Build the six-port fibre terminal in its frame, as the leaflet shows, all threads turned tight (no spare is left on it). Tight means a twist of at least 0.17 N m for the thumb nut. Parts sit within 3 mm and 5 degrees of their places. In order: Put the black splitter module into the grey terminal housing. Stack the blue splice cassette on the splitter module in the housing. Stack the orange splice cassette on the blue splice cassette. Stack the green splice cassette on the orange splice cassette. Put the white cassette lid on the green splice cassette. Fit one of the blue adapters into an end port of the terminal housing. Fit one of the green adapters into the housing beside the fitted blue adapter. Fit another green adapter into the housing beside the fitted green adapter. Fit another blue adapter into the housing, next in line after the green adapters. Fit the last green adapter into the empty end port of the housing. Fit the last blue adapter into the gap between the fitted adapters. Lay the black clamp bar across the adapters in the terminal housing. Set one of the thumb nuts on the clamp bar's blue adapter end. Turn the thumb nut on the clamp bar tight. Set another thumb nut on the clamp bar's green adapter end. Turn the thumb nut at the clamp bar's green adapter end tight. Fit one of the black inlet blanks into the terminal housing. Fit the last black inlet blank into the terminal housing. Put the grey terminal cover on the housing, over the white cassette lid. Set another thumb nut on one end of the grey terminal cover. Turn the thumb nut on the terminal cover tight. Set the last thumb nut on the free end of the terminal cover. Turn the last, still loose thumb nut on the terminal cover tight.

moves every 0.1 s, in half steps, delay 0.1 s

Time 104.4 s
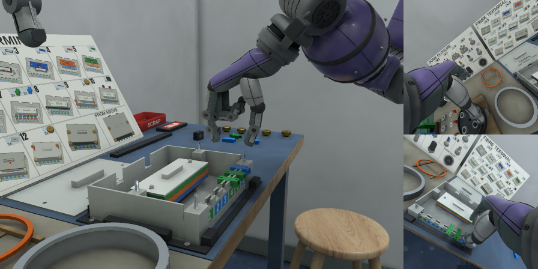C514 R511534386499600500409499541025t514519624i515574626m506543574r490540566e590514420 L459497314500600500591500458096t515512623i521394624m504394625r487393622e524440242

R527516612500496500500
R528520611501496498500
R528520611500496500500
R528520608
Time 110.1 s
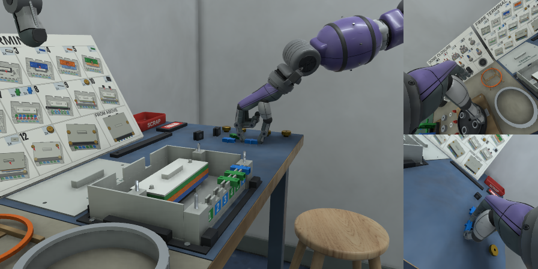C514 R529557461500600500405500533014t515527624i515569626m507544571r490540563e624485458 L459497314500600500591500458096t515512623i521394624m504394625r487393622e523440242

R493456474m500500497r500500497
R491448451500502500500
R488444433500504500500m500500497r500501497
R487442422500504500500
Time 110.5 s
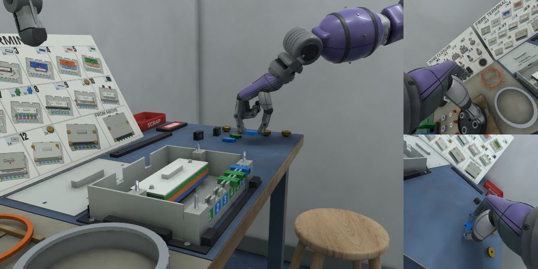C514 R528549456500600500406500533015t515527624i515569626m507544568r490540560e624483459 L459497314500600500591500458096t515512623i521394624m504394625r487393622e524440242

R485442418500504500500m500500497r500501498
R485444418
R486452426500502500500m500501498r500501499
R489460437500502500500
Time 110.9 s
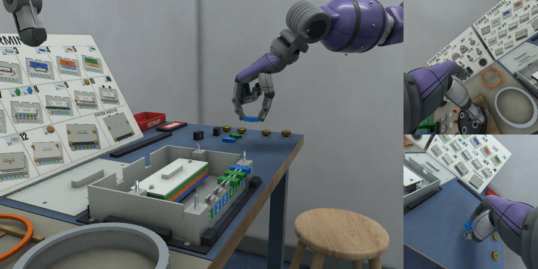C514 R526537439500600500407500536015t515527624i515569626m507544564r490541557e621489456 L459497314500600500591500458096t515512623i521394624m504394625r487393622e524440242

R491470454
R494480469
hold
R500498497
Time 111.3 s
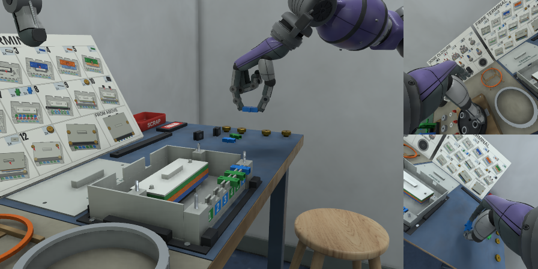C514 R524530429499600500407499537015t515527624i515569626m507545563r490542556e615494452 L459497314500600500591500458096t515512623i521394624m504394625r487393622e524440242

R500500500
hold
R500500500500502500500 B500501500
B500505500
B500512500
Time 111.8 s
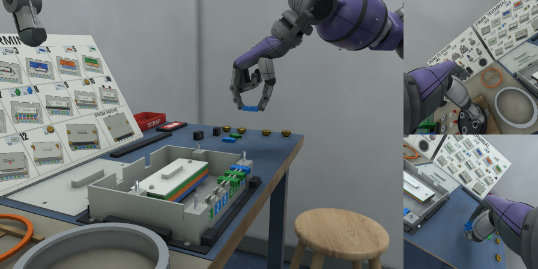C514 R524530429499600500407499537015t515527624i515569626m507545563r490542556e614495452 L459497314500600500591500458096t515512623i521394624m504394625r487393622e523440242

B500520500
B500526501
B500531501
B499534501
